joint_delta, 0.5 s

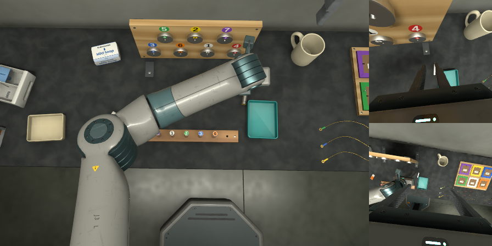R joints 90 25 -64 76 84 -115 50, 700 -183 457, 0 0 -100, 0 -100 0, 128. L joints 63 12 -81 79 54 -74 68, 692 -33 99, 25 -16 -96, 1 -99 17, 30. Torso joints 895. Camera 395 142 928, 20 1 -98, 2 -100 0

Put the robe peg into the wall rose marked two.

R500500500501500500501500 L538374481287617408308500
